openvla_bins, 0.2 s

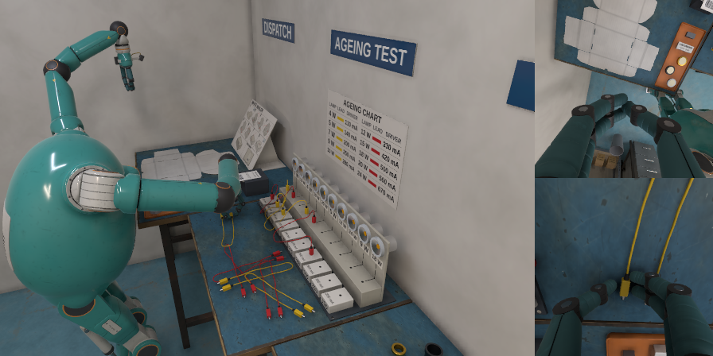R -145 147 1512, 2 87 49, -91 22 -35, 18, tips 0 -19 144, 12 16 145, -12 18 146. L -604 -402 1635, 4 89 45, 54 36 -76, 0, tips 0 6 145, 12 -3 146, -12 -3 146. Base. Camera 824, -3 -89 -45

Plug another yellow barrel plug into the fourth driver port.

128 128 128 128 128 128 61 128 128 128 128 129 128 128 129 128 128 128 128 128 128 128 1 128 128 128 128 128 128 128 128 128 128 128 128
